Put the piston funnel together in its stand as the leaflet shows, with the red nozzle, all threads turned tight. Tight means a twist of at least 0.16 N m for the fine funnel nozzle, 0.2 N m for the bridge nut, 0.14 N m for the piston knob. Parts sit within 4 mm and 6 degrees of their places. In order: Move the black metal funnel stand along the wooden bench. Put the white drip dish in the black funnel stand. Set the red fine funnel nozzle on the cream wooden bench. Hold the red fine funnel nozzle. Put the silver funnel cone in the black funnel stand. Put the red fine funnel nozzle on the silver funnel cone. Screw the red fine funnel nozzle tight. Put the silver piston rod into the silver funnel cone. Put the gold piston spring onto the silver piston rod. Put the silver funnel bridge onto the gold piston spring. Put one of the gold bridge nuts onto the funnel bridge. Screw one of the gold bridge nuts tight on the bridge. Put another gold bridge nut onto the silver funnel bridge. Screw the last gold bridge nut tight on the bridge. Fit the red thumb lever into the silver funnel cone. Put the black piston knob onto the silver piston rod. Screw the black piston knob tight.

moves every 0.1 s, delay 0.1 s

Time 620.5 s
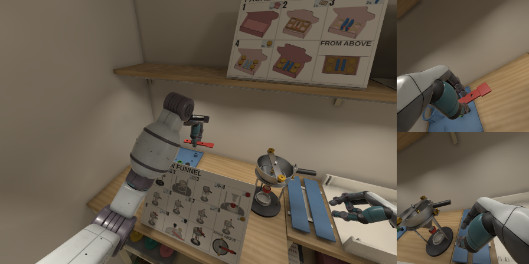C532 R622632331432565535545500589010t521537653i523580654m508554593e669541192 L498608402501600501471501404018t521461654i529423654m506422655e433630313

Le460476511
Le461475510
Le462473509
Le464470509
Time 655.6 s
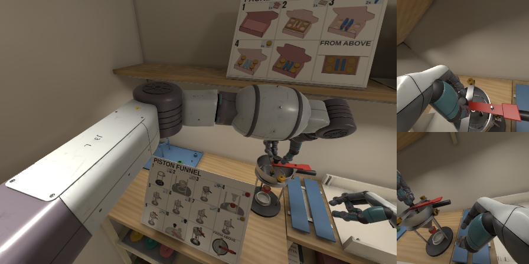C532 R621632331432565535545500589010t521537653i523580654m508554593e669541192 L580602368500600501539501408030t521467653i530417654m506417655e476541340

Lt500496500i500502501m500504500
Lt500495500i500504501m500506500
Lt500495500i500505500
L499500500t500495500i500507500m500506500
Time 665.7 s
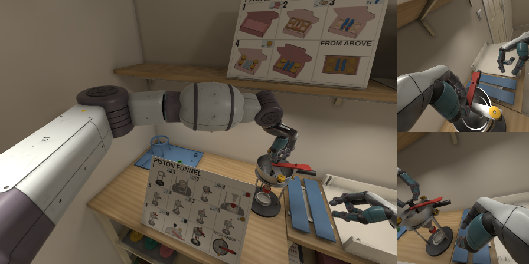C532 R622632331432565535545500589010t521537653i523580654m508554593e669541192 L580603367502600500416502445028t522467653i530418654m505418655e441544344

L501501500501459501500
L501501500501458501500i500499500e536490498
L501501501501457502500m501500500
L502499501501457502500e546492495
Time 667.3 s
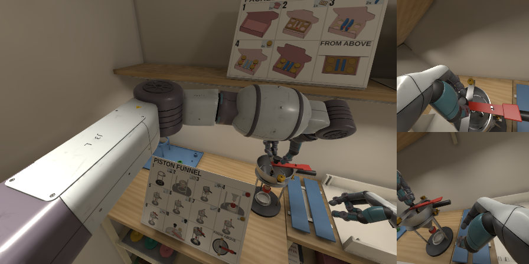C532 R622632331432565535545500589010t521537653i523580654m508554593e669541192 L580603368499600502539502408029t521466653i530417654m506417655e476540340

L499500499m500505500
Lt500497500i500505500m500505500
L500502500t500501500i500505500m500505500
L500504500500501500500i499500500m500501500
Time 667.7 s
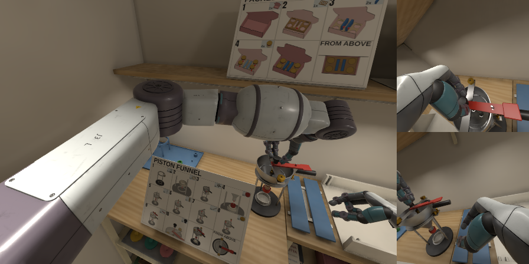C532 R622632331432565535545500589010t521537653i523580654m508554593e669541192 L580603368499600502539502408021t522464653i530422655m506422655e476540340

L500505500499509500500t501492498i499503499m500502499
L500505500499518500500t501483496i499507497m500503498
L499504500500525500500t502478494i500512496m500506498e473496506
L499503499500530499500t501480494i500513496m500506497e468496506
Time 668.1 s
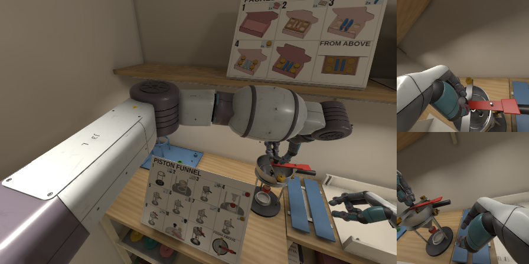C532 R622633331432565535545500589010t521537653i523580654m508554593e669541193 L580604368499600502528502404019t522463653i529423654m506423654e473541341

L499503499500532499500t501480494m500507497
L499503500500533499500
L499503500499533499500e465503504
L499503500499533499500
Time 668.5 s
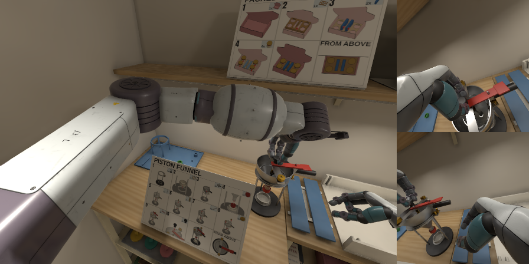C532 R622632331432565535545500589010t521537653i523580654m508554593e669541193 L580604368499600502485502401018t522462653i530423654m505423654e461540343

L499503500499532499500
L499503500499532499500e470508502
L499503500499533498500
L499503501499533498500
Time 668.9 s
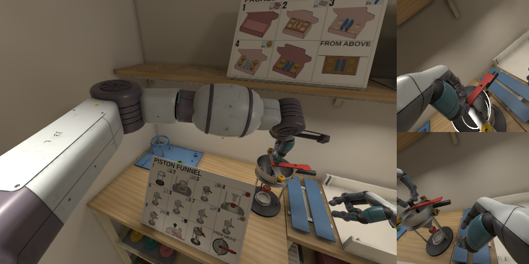C532 R622632331432565535545500589010t521537653i523580654m508554593e669541192 L580604367500600502443501418018t522462653i530423654m505424654e449541344

L499502501499533499500e481510500
L500502501499532499500t500481494
L500502501499532499500
L500502501499532499500
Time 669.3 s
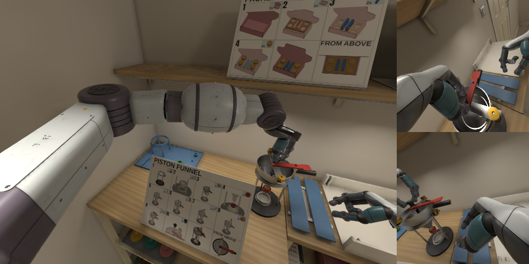C532 R622632331432565535545500589010t521537653i523580654m508554593e669541192 L580604367501600501412501452018t522462653i530424654m505424654e442544344

L500501501500529499500e500518500
L500500501500524499500
L500499501499514499500
L501500501499506499500
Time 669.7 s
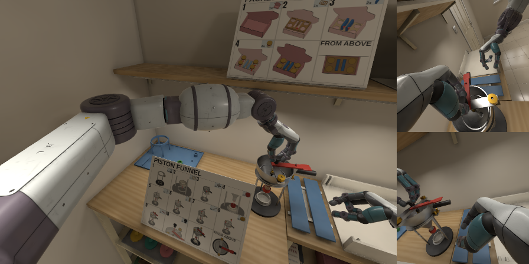C532 R622632331432565535545500589010t521537653i523580654m508554593e669541192 L579604367501600501401501490018t522462653i530423654m505424654e441551344

hold
L501500500
Lt499485496i500510497m501505499
L501499500t500495499i500503499m500502500
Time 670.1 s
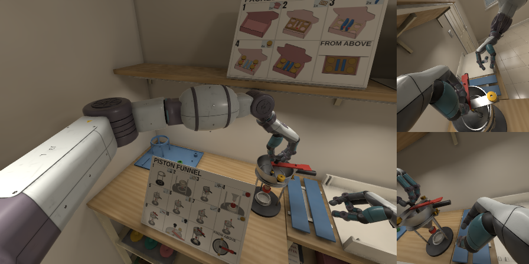C532 R622632331432565535545500589010t521537653i523580654m508554593e669541192 L579604367502600500400502495018t522462653i530424654m505424654e442552344

Lt500501500i500499500m500500499
L501498500m500499499
L500498500500498500500i500499500
L500499500500488500500t500500499i500499500m500498500
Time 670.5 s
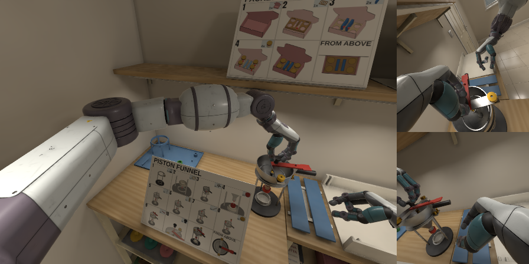C532 R622632331432565535545500589010t521537653i523580654m508554593e669541192 L579603367502600500400502495021t522464653i530422655m505423654e442552344

L500500500500477500500t500502499i500497500m500497500
L501500500500470501500t500503500i500497500m500497500
L501500499500467501500i500497500e502483500
L501501499500464500500t500501501i500497500m500498501
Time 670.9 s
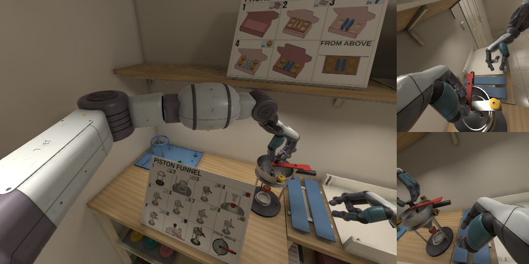C532 R622632331432565535545500589010t521537653i523580654m508554593e669541192 L580603367501600500405501468026t522466652i530420655m505420654e440546344

L501501500500461500500
L501499501501459501500m500498500
L501500500501458501500m500499500e530487498
L501501499501458501500
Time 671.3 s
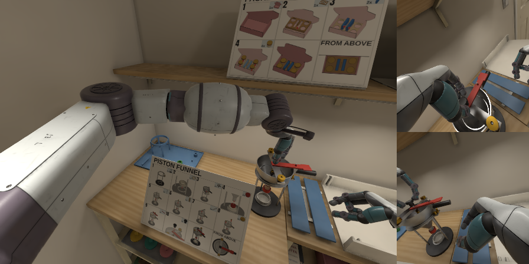C532 R622632330432565535545500589010t521537653i523580654m508554593e669541192 L580603367502600500435501424029t522467653i530417655m506418655e445542344

L501500500501458502500
L501501501500458502500e546495496
L501501501500457502500
L500500501501460502500
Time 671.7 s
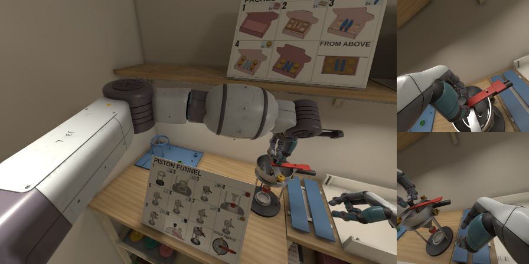C532 R622633331432565534545500589010t521537653i523580654m508554593e669541193 L580603368502600501488501401030t522467653i530417655m506417655e460540343

L500500500501465503500e541502492
L500500500500475503500
L500499499500487502500
hold
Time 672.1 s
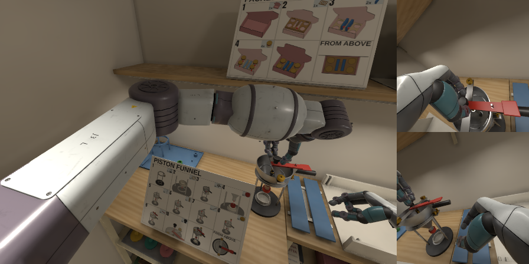C532 R622632331432565535545500589010t521537653i523580654m508554593e669541192 L580603368500600502536501407030t522467653i530417655m505417655e474541340

hold
hold
hold
Lt500498500i500502500m500502500
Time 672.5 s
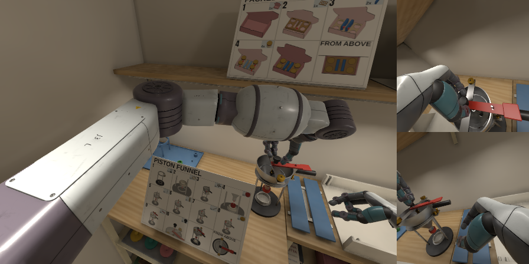C532 R622632331432565535545500589010t521537653i523580654m508554593e669541192 L580603368500600502539502408030t522467653i530417655m505417655e476541340

Lt500494500i500505500m500505500
Lm500505500
L500500501t500495500i500505500m500505500
Lt499500500i500501500m500505500
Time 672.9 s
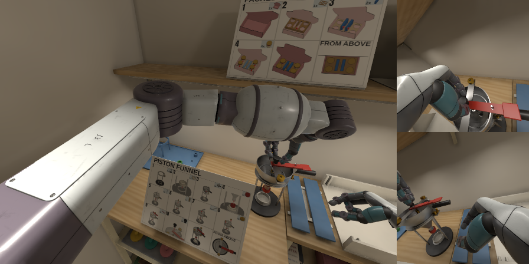C532 R622633331432565535545500589010t521537653i523580654m508554593e669541192 L580603368499600502539502408022t522463654i530421655m506421655e476541340

Lt500496499i500503499m500501499
Lt501488496i499507497m500503498
Lt501483495i499509497m501503498
Lm501505498
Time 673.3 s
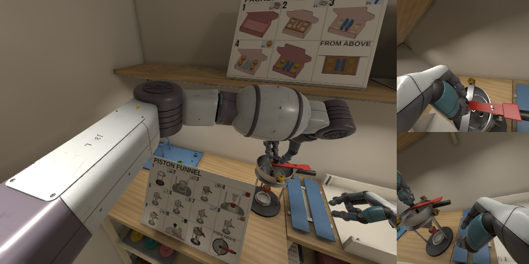C532 R622633331432565535545500589010t521537653i523580654m508554593e669541192 L580603368499600502539502408018t522461653i530422654m505423654e476541340

L500500500i500509498
hold
L500502500t501485496i500510497
L500504500500502500500
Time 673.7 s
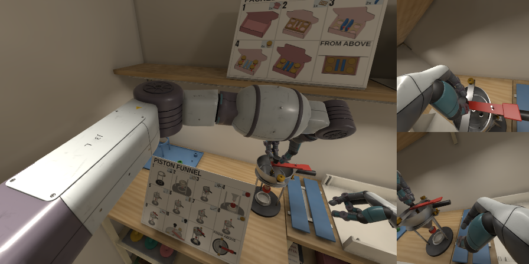C532 R622632331432565535545500589010t521537653i523580654m508554593e669541192 L580603368499600502539502408018t522461653i530423654m506423654e476541340

L500505500500509500500t501484495
L500505500500518500500t502482495i499511497m500506498
L499505500500525500500t502480494i499512497e474496506
L499505500499530500500i499512496e468496506
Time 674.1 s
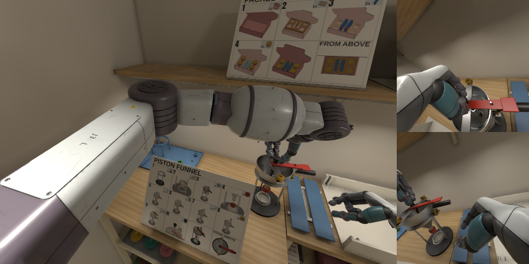C532 R622633331432565535545500589010t521537653i523580654m508554593e669541193 L580603368499600502523502403017t522461653i530423654m506423654e473541341

L499505500499532499500e465499506
L499505500499533499500i500513496e464503505
L499505500500533499500e464505505
L499505500499533499500e466506504
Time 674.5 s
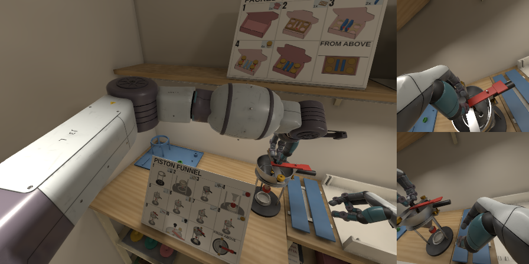C532 R622633331432565535545500589010t521537653i523580654m508554593e669541193 L580603368500600502479502402017t522461653i530423654m506423654e461539343

L499505500499532499500e468508503
L499505500499532499500e470509501
L499505501499533499500e473510501
L499505501499533499500e477511500
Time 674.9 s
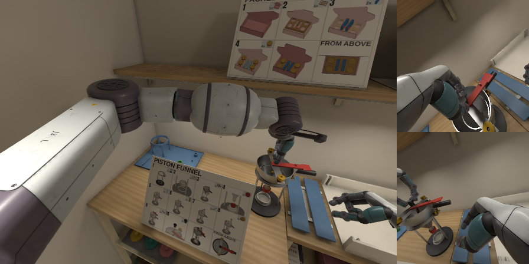C532 R622632331432565535545500589010t521537653i523580654m508554593e669541192 L580603367500600502438502421017t522461653i531423654m506423654e449540344

L499505501499533499500e481512500
L500505501499533499500e486513500
L500505501499532499500
L500504501499532499500
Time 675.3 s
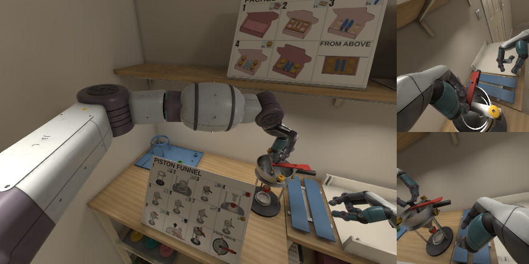C532 R622632331432565535545500589010t521537653i523580654m508554593e669541193 L580603368501600501410501457017t522461653i531423654m506424654e442544344

L500503501499529499500
L501502501499524499500
L501502500499514500500
hold
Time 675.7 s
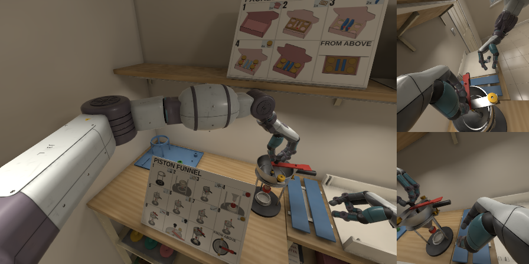C532 R622632331432565535545500589010t521537653i523580654m508554593e669541192 L579603367502600501400502493017t522461653i531424654m506424654e441551344

L501502500500501500500
hold
Lt501484495i499509497m500504498
L501501500t500495499i500503499m500502499
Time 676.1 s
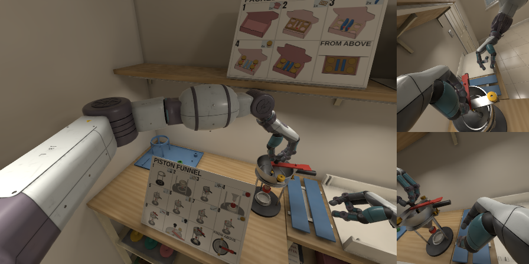C532 R622632331432565535545500589010t521537653i523580654m508554593e669541192 L579603367502600500400502495018t522462653i531423654m505423654e442552344

Lt500501500i500499500m500499500
L501500500
L501499500500498500500i500499500m500499500
L501499500500489500500t500500499i500499500m500499500e497487500
L501500500500478500500t500502500i500497500m500497500
L500500500500470500500t500503500i500496500m500496500e496484499
